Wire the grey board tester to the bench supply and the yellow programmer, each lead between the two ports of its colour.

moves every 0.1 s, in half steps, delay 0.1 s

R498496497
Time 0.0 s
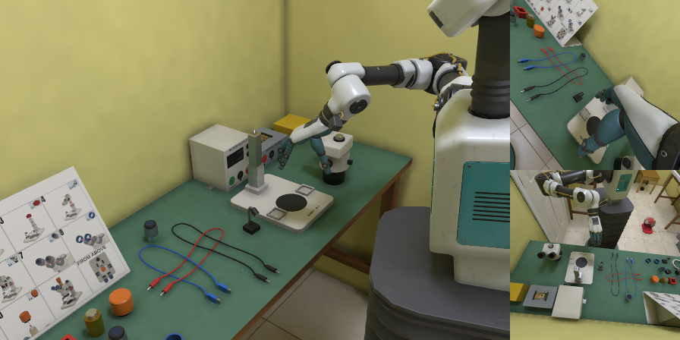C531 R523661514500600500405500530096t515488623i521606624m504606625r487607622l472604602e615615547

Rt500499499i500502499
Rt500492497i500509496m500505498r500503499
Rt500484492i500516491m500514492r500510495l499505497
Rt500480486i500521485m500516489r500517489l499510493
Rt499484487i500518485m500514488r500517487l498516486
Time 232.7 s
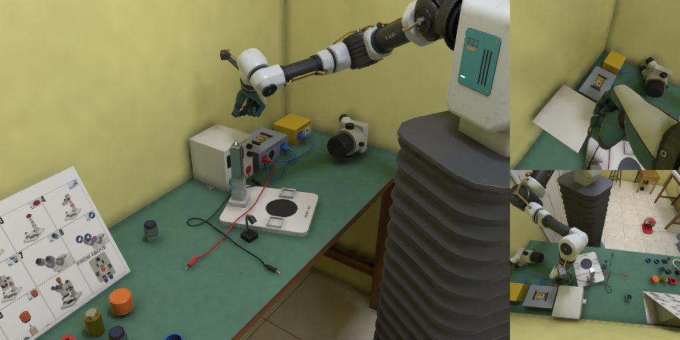C531 R480661589453588498547527584000t518538607i519556608m507544575r490540566l478539559e570607582

R550582474507512500500
R549586475507512500500
R542588480507510500500
R535592483508510501500
R528596485510510500500
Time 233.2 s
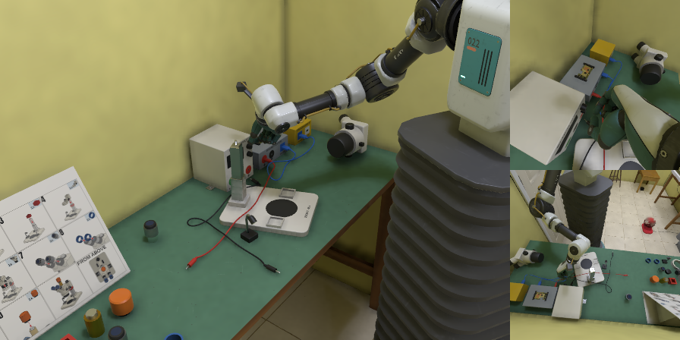C531 R491683585453588508555522580000t518538607i519556608m507544575r490540566l478539559e578627570

R521592488508508501500
R515582490507508500500
R510560493506506501500
R507538493
R505516497503502500500
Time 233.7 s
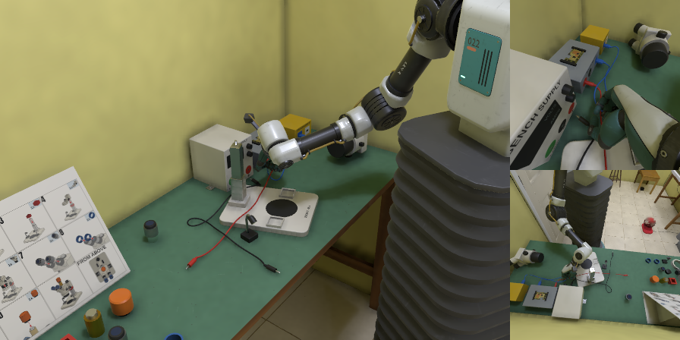C531 R495704583454587516561518578000t518538607i519556608m507544575r490540566l478539559e580640553

hold
hold
R494504502
R486516505
R476528507
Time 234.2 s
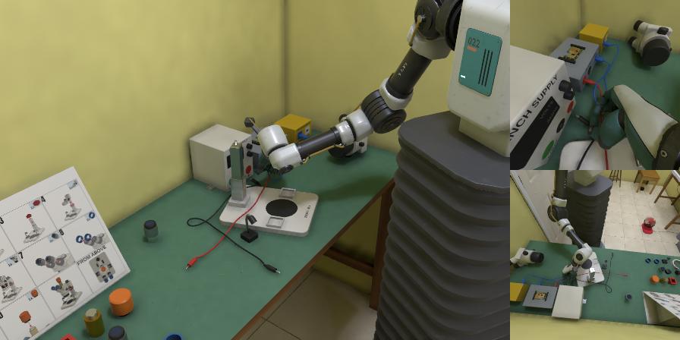C531 R495707583454587517561517577000t518538607i519556608m507544575r490540566l478539559e578641550

R470536509
R476534507
R490526502
R500516503
R506510505498498501500
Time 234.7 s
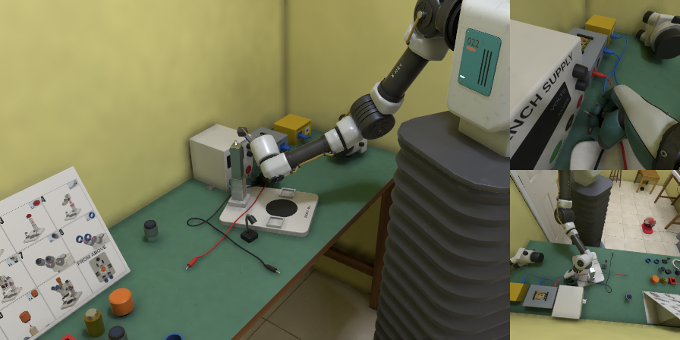C531 R490715585454587517561517577000t518538607i519556608m507544575r490540566l478539559e571641544

R510504510
R513504515500500500500
R513498515t499502499
R511490512502502499500i500501501
R511478505507506493500t499504498m499500499
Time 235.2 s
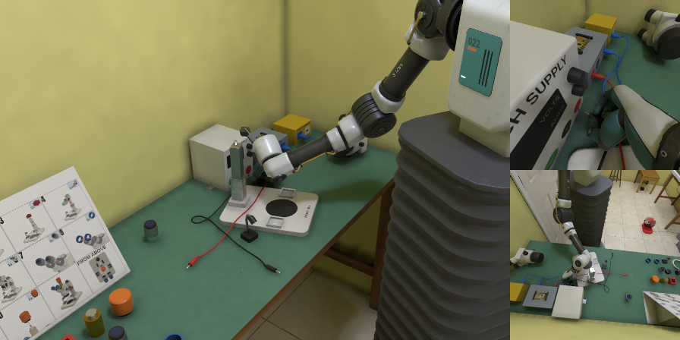C531 R492715588454587517561517578000t518535608i519557608m507544575r490540566l478539559e572641546

R511468495512510486500
R508472490512510486500t500501500i500499500
R506480491509508489500
Rm501500500
Rt501499500
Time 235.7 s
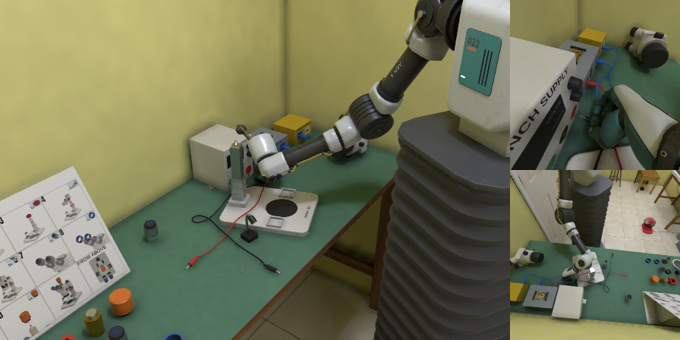C531 R494710587463589527567506574000t517538606i519556608m506544574r490540566l478539559e570641544

hold
Rt500499500
R500496497
R502494496500500503500t500493500i499507499
R505492494498502504500t500493500
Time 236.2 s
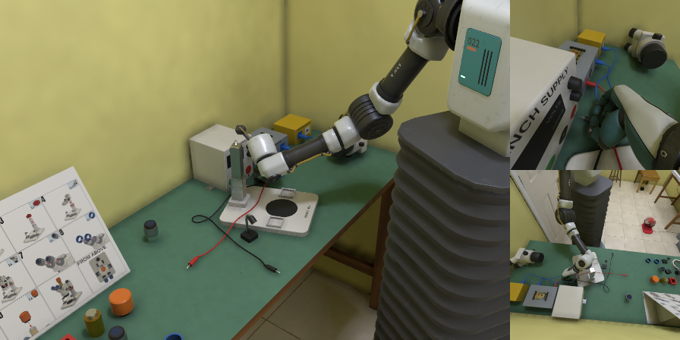C531 R494710587463589527567506574000t518536606i519558608m507544574r490540566l478539559e570641544

R505494494496506508500
R504502495492510510500
R497516500492508510500
R490528502
R490532502
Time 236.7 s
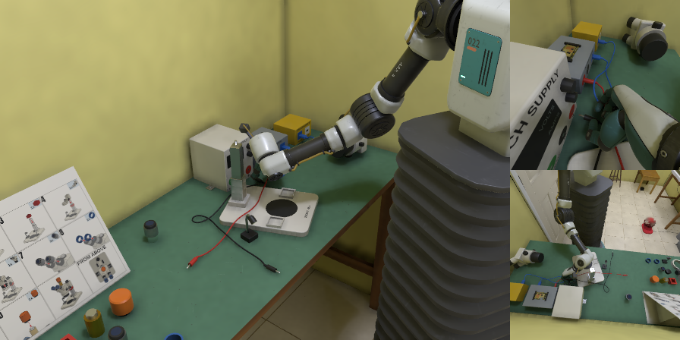C531 R494712587458588525570514570008t518531606i518563607m507544574r490540566l478539559e571641545

R496524501
R500512500
hold
R500502497i500500501m499500501
hold
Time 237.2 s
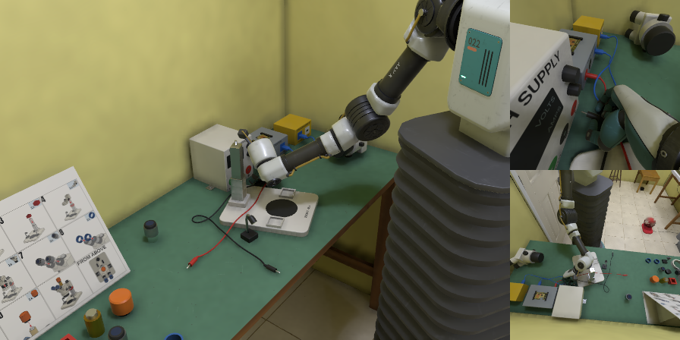C531 R493716587459588525570513570008t518531606i518563607m506544574r490540566l478539559e567641541

hold
hold
R502502499497500500500
R502500499493500497500i499500500
R500500500489498491500
R500500500486496488500
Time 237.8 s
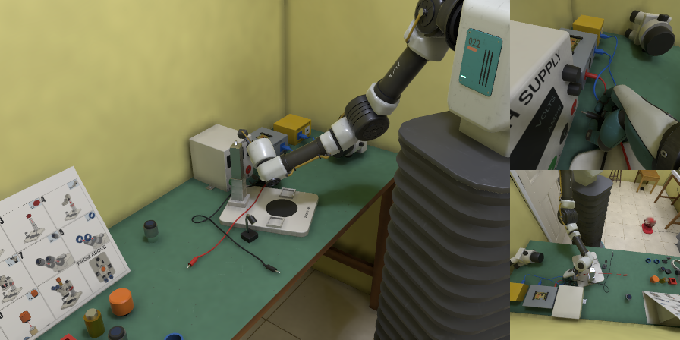C531 R493716587460589523570514570008t518531606i518563608m506544575r490540566l478539559e566640542

R500500497488498489500
R502500499490498492500m501500500
hold
hold
hold
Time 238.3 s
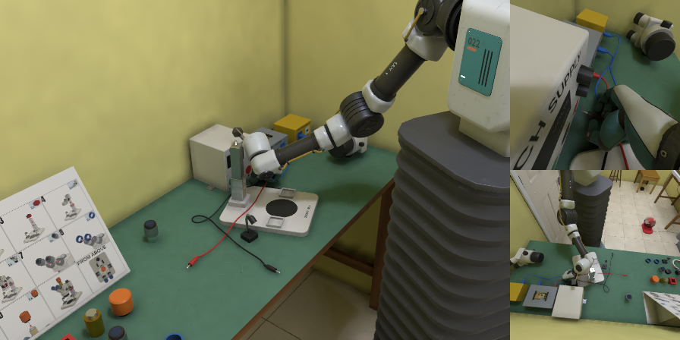C531 R493717587467593515570513570008t518531606i518563608m507544575r490540566l478539559e563639543

R500496497500496500500
R502494499503490498500
R500494500507480495500i500499500
R501496502509472496500
R500498500509472496500m499500500
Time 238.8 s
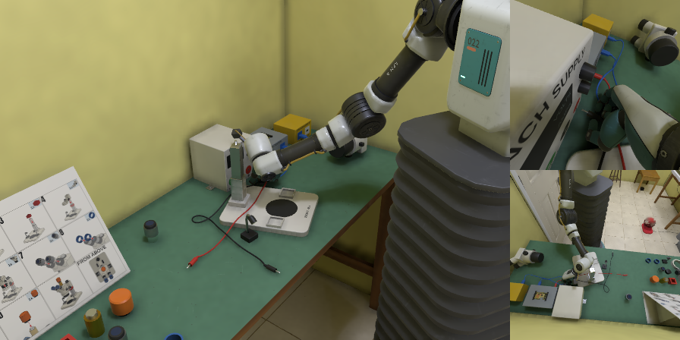C531 R493716587467593515561509578008t518531606i518563608m507543575r490540566l478539559e566640543

R500500500509476496500
R500502500506484498500
R502504499504490499500
hold
hold
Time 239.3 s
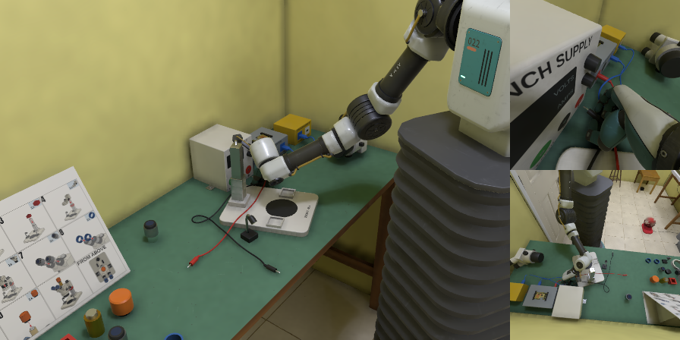C531 R493717588467593516551503586007t518531606i518563608m506543574r490540566l478539559e568641543

hold
Rt500505500i501496500
hold
Ri501495500
Rt500498500i499500500
R502500499t500502498i500497498m500500499r500500499
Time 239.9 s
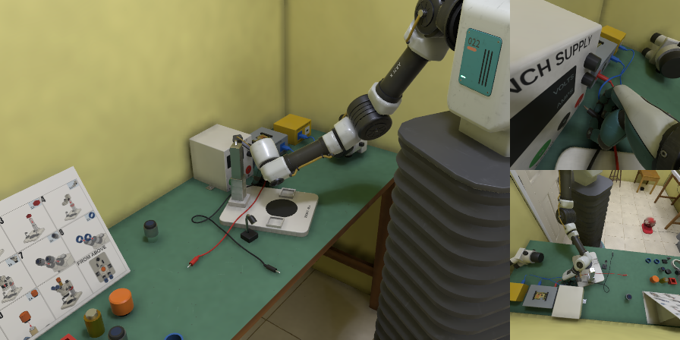C531 R493717588467593516551503586002t518534607i519560608m506543574r490540566l478539559e568641543

Rt501506496i501493496m500500497r500500497l501500497
Rt501509495i502491496
R500498497t501508496m500500497r500500497
Rt501508497i501492497m500500497r500500497l501501497
Rm501500497
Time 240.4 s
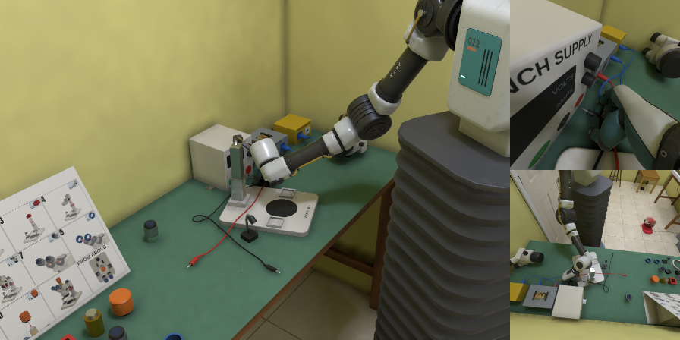C531 R493718588467593515551504586000t518536604i519557606m506543571r490540563l479539557e569641543

R500496497t501508497i501491496m501500497r500500497l500501498
R504492495m500500497r500501497l500500498
R507480493502500499500
R511464488503498498500t501506498i501493497m500500497r500501498l500501498
R512460486505498497500t501503499i501496498m500500497r500501498
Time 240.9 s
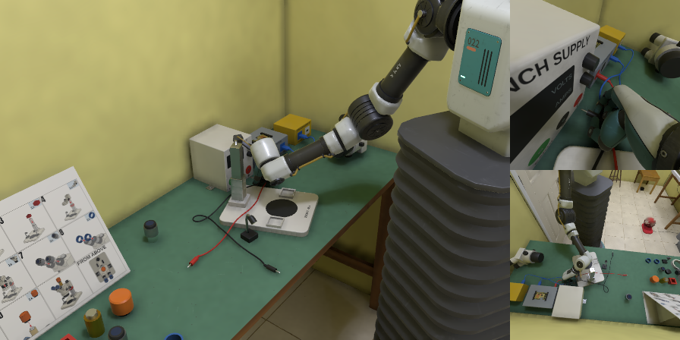C531 R493716587467593516551503586000t517536605i519557607m506544567r490541558l479540553e570641543

R511468488
R505480494m500501498r499501499l500501499
R500488497502502499500r499501499
Rr499501499
hold
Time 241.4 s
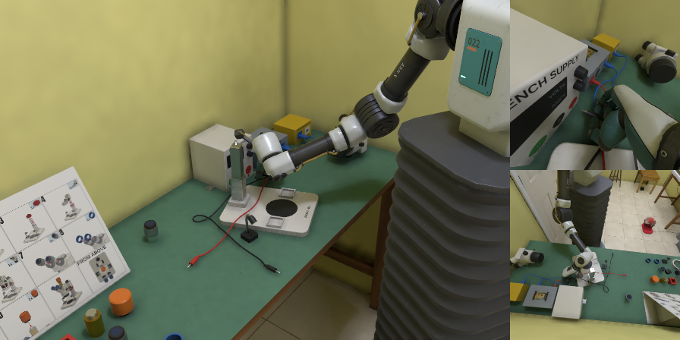C531 R495710585469593518550500586001t517535606i519557608m506544563r490542556l478542551e574642546

hold
R509490506498500501500t501507497i501493497m500500501r500500501l500500501
R518482519495502503500t502511495i502490495
R537470542492506506500i502490494r500501500
R553464561489508508500t502511495i502489494l501500499
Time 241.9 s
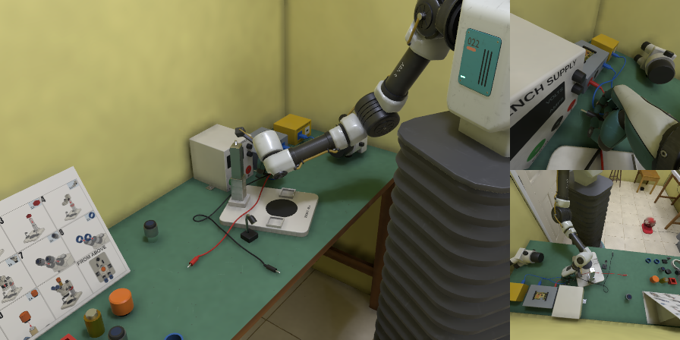C531 R496709587469593517551502586000t517536606i519557608m506545563r490542557l478542552e576641549

R567474575484508509500t502512494i501488493m500500499
R574490577480508507500t502511495i499489494
R566512566482508505500t503511494
R550526550485506503500t504513492i501488492
R532528531490504502500t503513493r500500499
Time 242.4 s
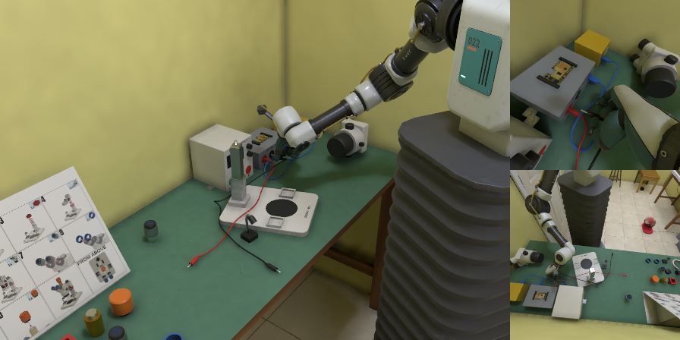C531 R512706604463593507556516581000t517536606i518556608m506545563r490543556l478542551e589626574

R520518518t502512494i502489493
R509508506t502511495i502490494
R504502502499500498500
Rt502511494
hold
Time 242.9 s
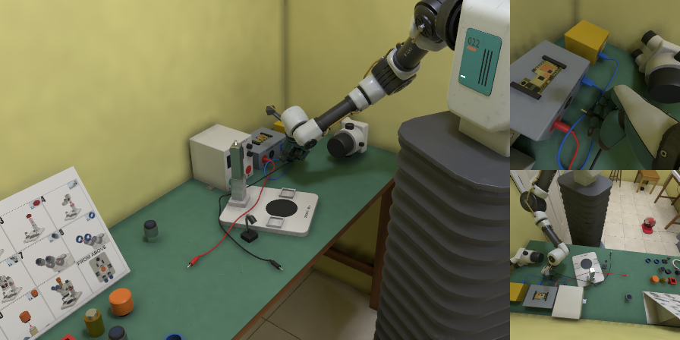C531 R516711609463593503558521579000t517536606i518556608m506545563r490543556l478542551e591623576

R500496497
R499494498
R496490501
R491486504
R485488510501500502500
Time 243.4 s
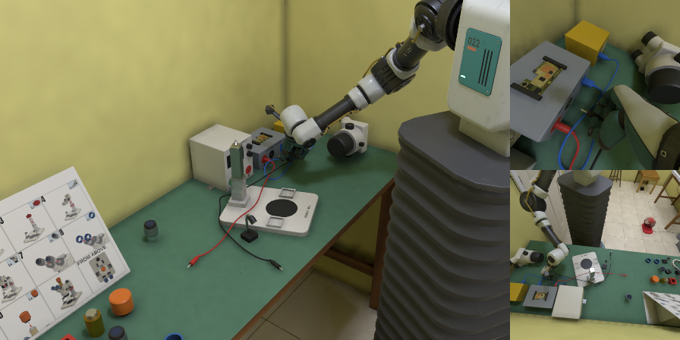C531 R516710609463593503558521579000t517536606i518556608m506545563r490543556l478542551e590623576

R482492513
R482498513502500503500
R485500510
R492504506
R494502502
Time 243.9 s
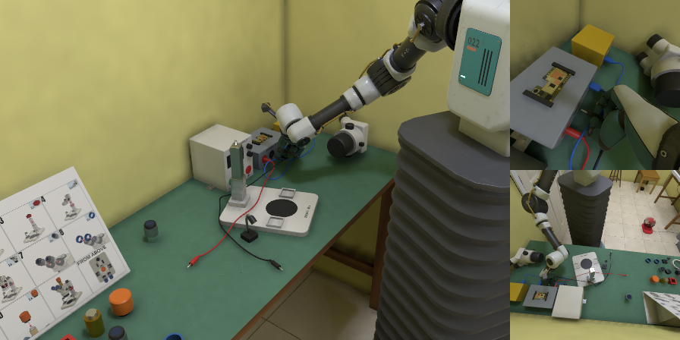C531 R512710613461592503557521579000t517536606i518556608m506545563r490543556l478542551e587624575

hold
hold
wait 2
R499496498498502497500
R496496501497504495500
R493496505497502495500
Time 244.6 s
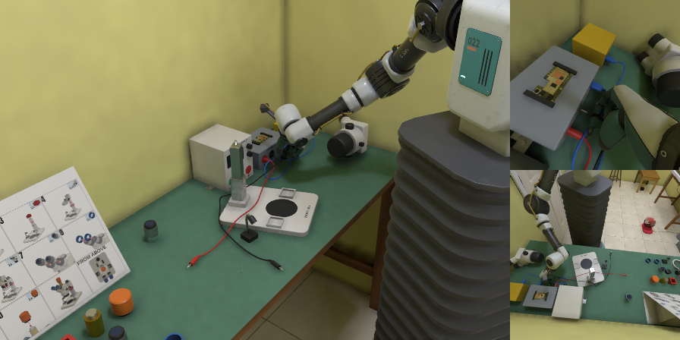C531 R511710613463593503559521578000t517536606i518556608m506545563r490543556l478542551e585625574

R493498505
R493496505
R494496502
hold
Rt503513493i503487492
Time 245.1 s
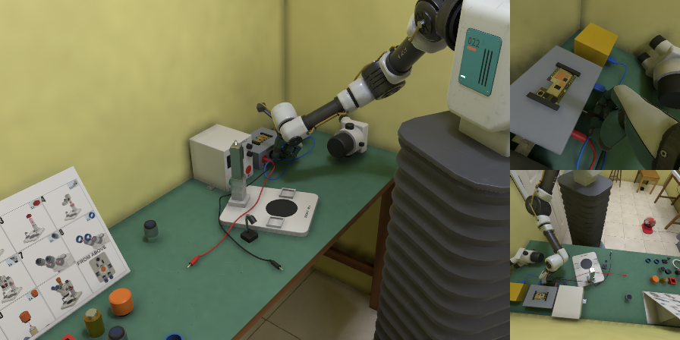C531 R510711614464593502559521578000t517536606i518556608m506545563r490543556l478542551e583626573

Rt503516491i503485490
Rt504518489i504483488
R496494501500502500500t504522485i505479484
R492494503499504498500t505527480i506475479
R487494506500506497500
R486492508500510497500t506527480i507475478
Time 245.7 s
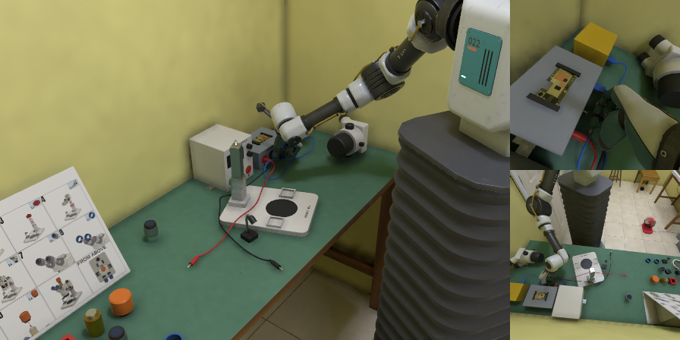C531 R510711614465593502560521577000t516537606i519556608m506545563r490543556l478542551e582626572

R486492505499512498500t506527480
R486490508499512498500
R484490509500510500500
R482490510500508500500
R482490510500506500500
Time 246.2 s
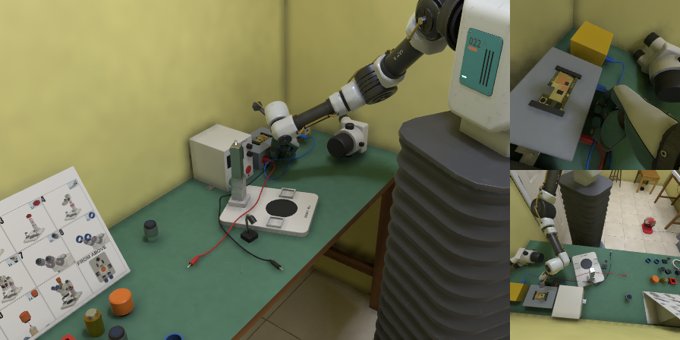C531 R508710615467594504568521571000t514537605i518557608m506545563r490543556l478542551e576627569

R484490509500504500500
R484488509
R485488510503500500500
R484488512503500500500
hold
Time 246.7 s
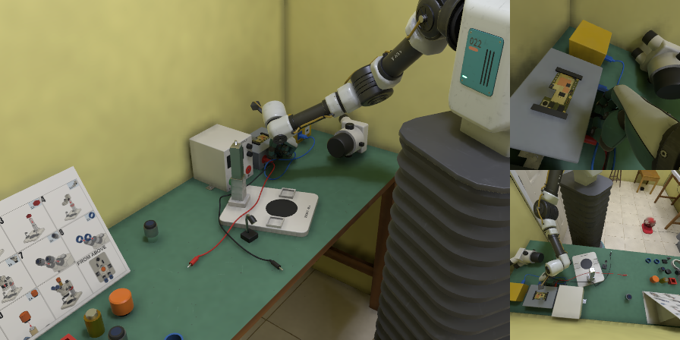C531 R507711616467594505570521568000t513538605i518557608m506545563r490543556l478542551e573628567

hold
hold
hold
R484488512
hold
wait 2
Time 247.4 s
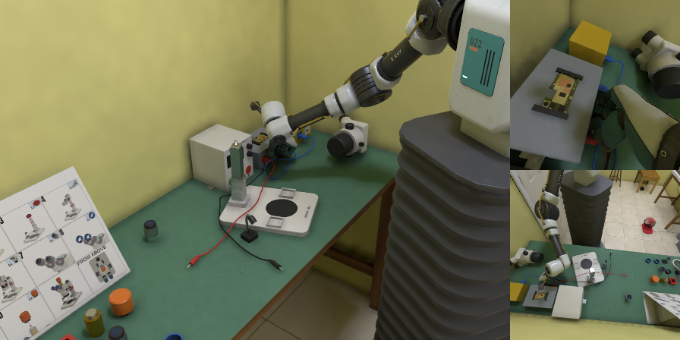C531 R507711616468595505571521567000t512538605i518557608m506545563r490543556l478542551e572628566

R497494502501494502500
R495492503502486503500
R500492503502482503500
R502494499502480503500
R503494498502484503500
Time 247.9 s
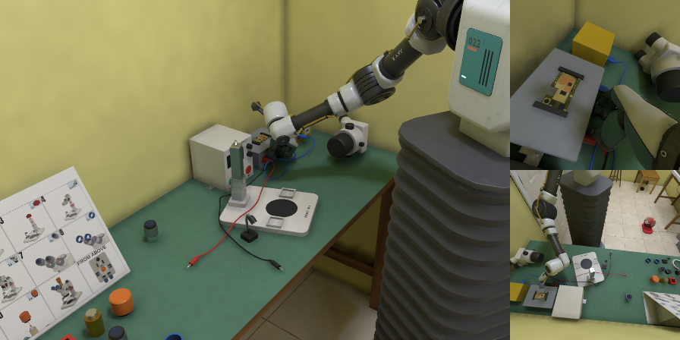C531 R507711616466594503565521573000t513538605i518557608m506545563r490543556l478542551e578627569

R503496498501490502500
hold
hold
R502494496500498500500
hold
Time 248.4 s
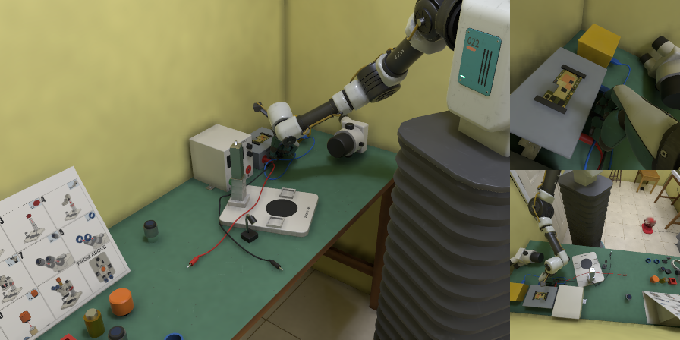C531 R508711616465594502560521577000t515538605i518557608m506545563r490543556l478542551e580627571

hold
Rt504521486i505479485
Rt501508496i501492496
Rt500499500i500501500
Rt500497500i500503500
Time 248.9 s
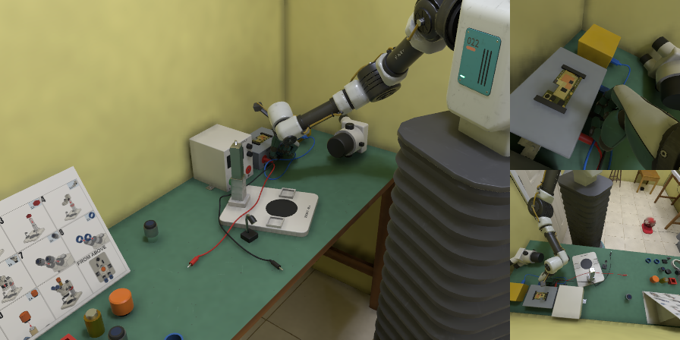C531 R508711616465594502560521577000t515537606i518557608m506545563r490543556l478542551e580626571

Rt500496500i500503499
hold
R500496500
R503488500t501500500m500499505r500498504l500498504
R506474498t502500500i500501500m500498507r500499504l500499503
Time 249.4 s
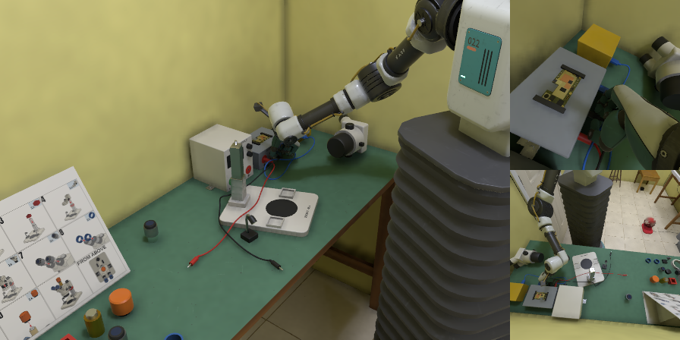C531 R508711616465594502560521577005t515533606i518561608m506545563r490543556l478542551e580626571

R517454496m500499508r500498507l501498505
R527442493m500500506l500499503
R525446494m500501504r500500503
R517462493500500500500r500500502l500500502
R508480494r500500502
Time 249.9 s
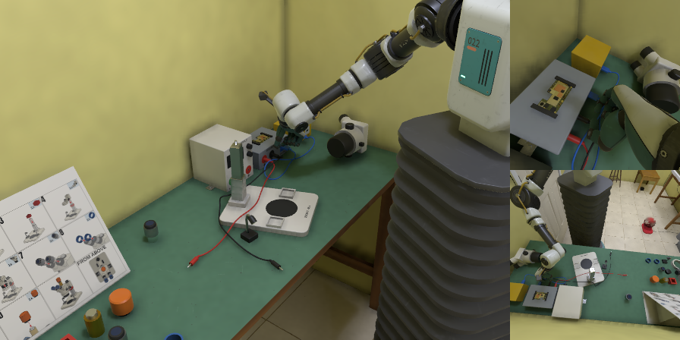C531 R513700615464593502560521578005t517533606i518562608m506544573r490541564l478539557e586612584

Rm500500501r500500502l501500502
hold
Rr500500501l501500501
Rl500500501
R495492493t500497500i499502500
R490484485
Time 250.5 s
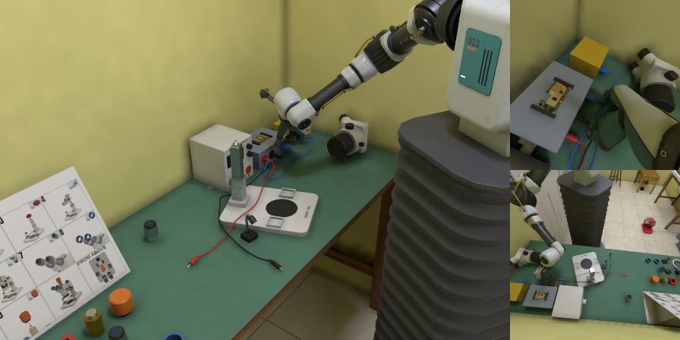C531 R513699615464593502560521577005t517533606i518562608m506543574r490541566l479539559e586610585

R475472468502498499500
R462456449503494500500t501499501i500501500
R447442435503494500500
R439432428501492502500
R434430424500492503500
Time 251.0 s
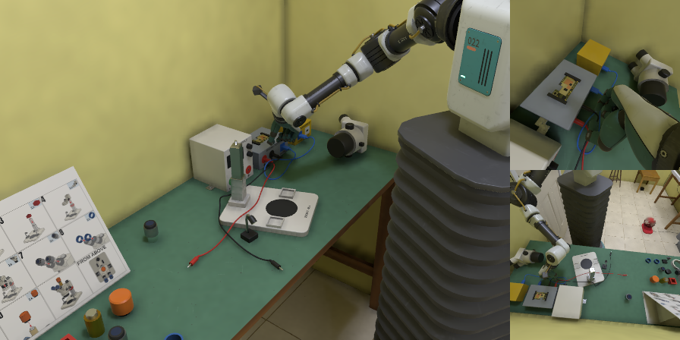C531 R506691606464593502557520579009t518530607i518564608m507544574r490541566l478539559e583610585

R433430425500490503500
R430430425498488504500
R427430427496488505500
R427432431495488506500
R428432433493486507500
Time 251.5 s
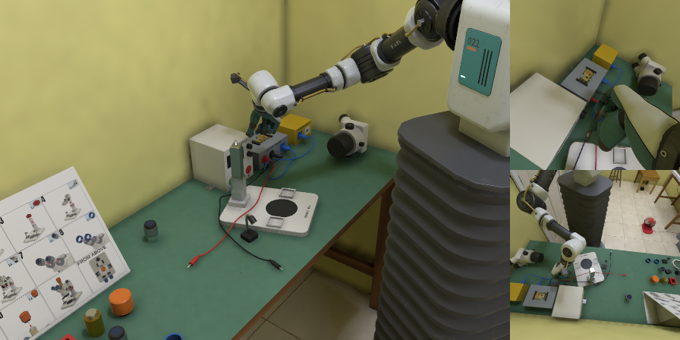C531 R487673586461592497549523584009t518530607i518564608m507544574r490541566l478539559e572619575

R428430433493486507500
R430428432494486509500
R430428432494488509500
R430426432492488510500
R433430432491486509500
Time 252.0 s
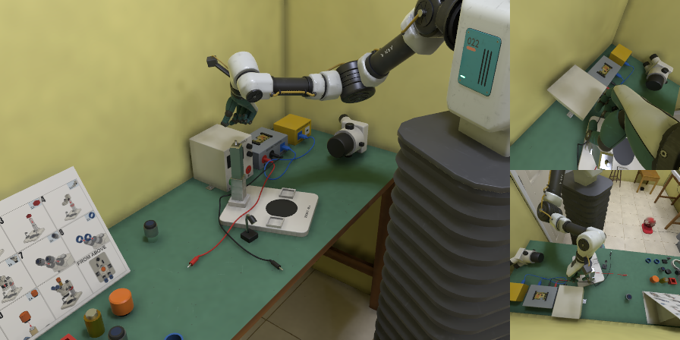C531 R471657570457589488538531587009t518530607i518564608m507544574r490541566l478539559e560625563

R439434438493486507500
R450446450495490506500
R466460465496494505500
R483476480498496504500
hold
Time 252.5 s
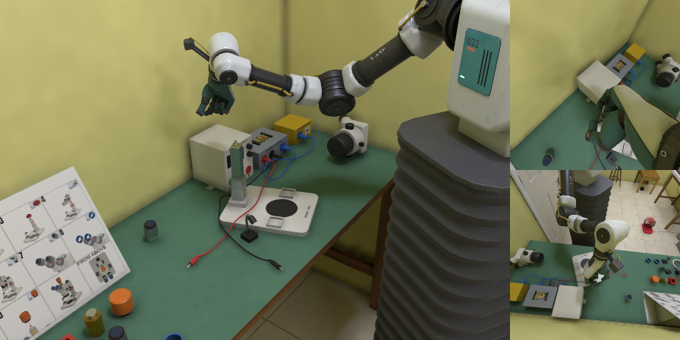C531 R456642555453586478527538588009t518530607i518564608m507544574r490541566l478539559e545625546

hold
hold
hold
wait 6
R500498500501500502500
R498498504503500505500
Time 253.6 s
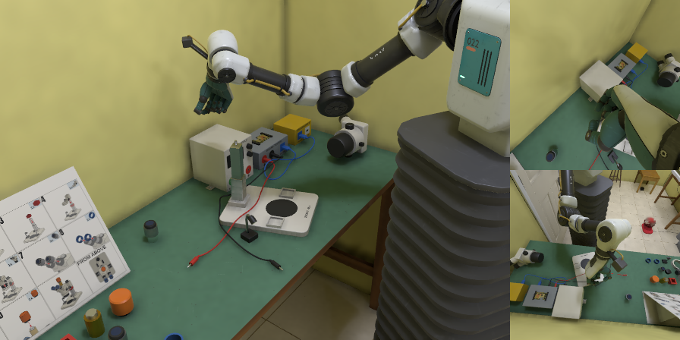C531 R455642555453585477526538589009t518530607i518564608m507544574r490541566l478539559e545625546

R495496506507500510500
R491494509509500513500
R488494511513500515500
R484494516515500518500
R483490517519500523500
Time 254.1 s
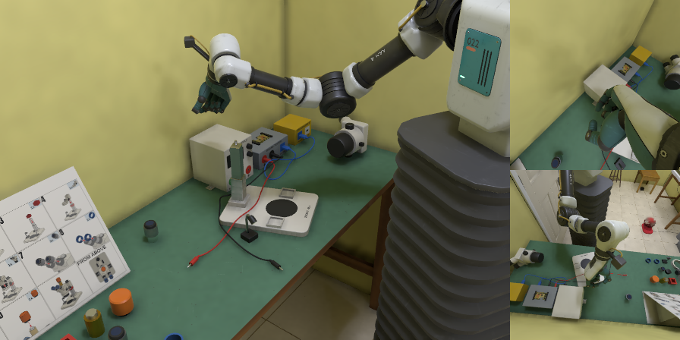C531 R453641557446582483523535591009t518530607i518564608m507544574r490541566l478539559e547626546

R480486517521498527500
R480482514525494529500
R481480511528490529500
R481474504530488533500
R480470497533484533500
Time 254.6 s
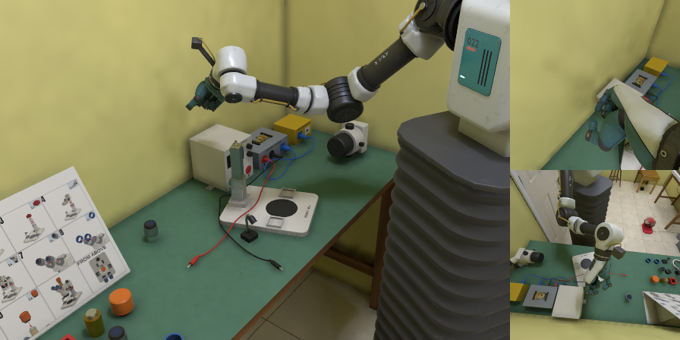C531 R447638562429570495514521597009t518530607i518564608m507544574r490541566l478539559e552630547

R484468487536480533500
R486466476537474532500
R485466464535472532500
R481468452532468531500
R480472441531464530500
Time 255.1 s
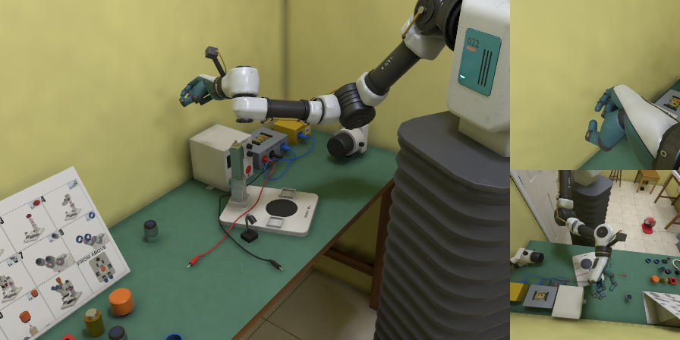C531 R441629557412546497491489599009t518530607i518564608m507544574r490541566l478539559e561636547

R484480425532458524500
R491488414532456521500
R498502403532452517500
R507516395531450513500
R516532391531446505500
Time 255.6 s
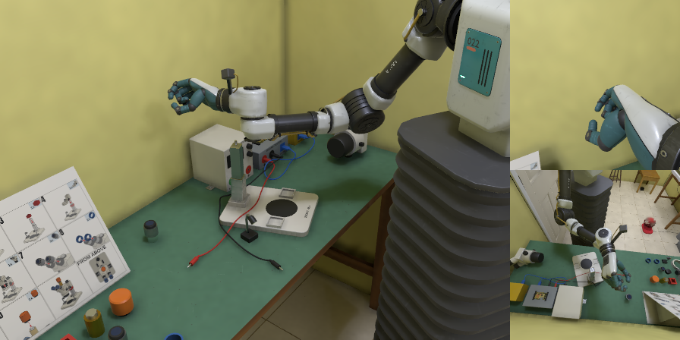C531 R438627536410533474461459583009t518530607i518564608m507544574r490541566l478539559e567639546

R525548387532444500500
R535562387530444494500
R545576390529446489500
R556586395528446485500e523506506
R563594405528448480500e520502508
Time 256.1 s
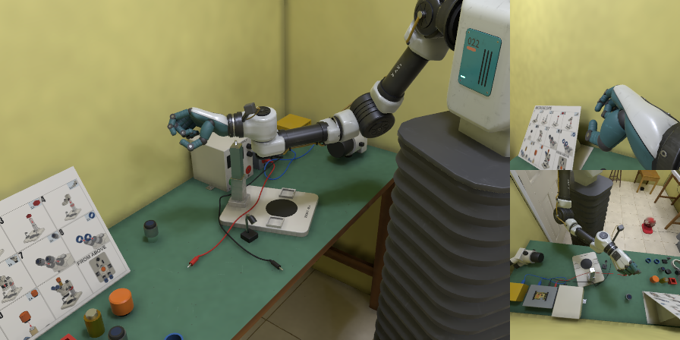C531 R445641510427545448432445548009t518530607i518564608m507544574r490541566l478539559e572641545

R572602418527450476500e520502508
R579604428525452473500
R583606441524456471500
R586604452524460471500
R587596463523464469500
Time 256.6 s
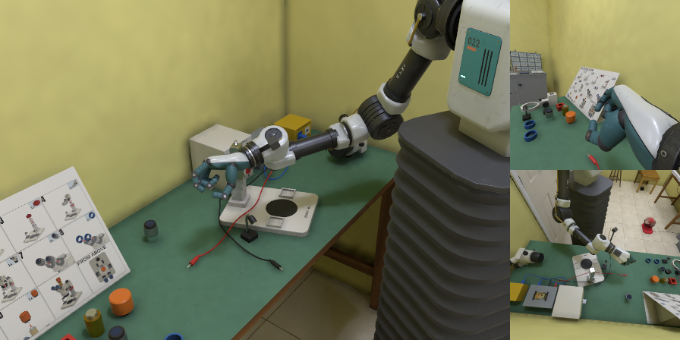C531 R465669490464569438411455502009t518530607i518564608m507544574r490541566l478539559e577643546

R584590473523468469500
R581584482521470471500
R576576490518474473500
R570564495514478475500
R562552498514482478500
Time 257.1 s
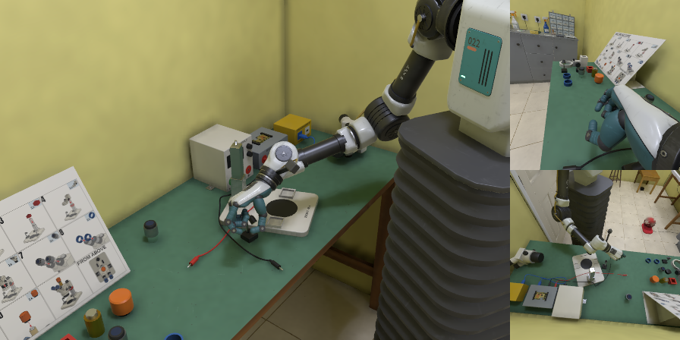C531 R489694484502585448406483469009t518530607i518564608m507544574r490541566l478539559e582644545

R554544501513486481500
R543532502510490483500
R533522501506492488500
R520512501504494492500
R510506500
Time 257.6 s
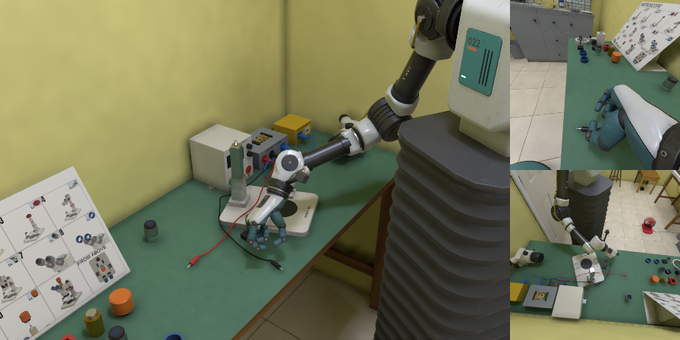C531 R501704485519588457409499459009t518530607i518564608m507544574r490541566l478539559e584644546

hold
hold
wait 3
R498496497
hold
hold
